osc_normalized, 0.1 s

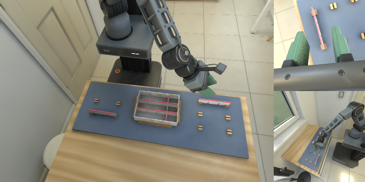R 427 480 142, 6 73 -68, 100 -10 -2, 41. Base. Camera 809 346 684, -50 -20 -84, -23 97 -9

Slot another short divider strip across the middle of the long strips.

[-0.019, 0.039, 0.001, 0.009, -0.008, 0.060, 0.14, 0.000, 0.000, 0.000]
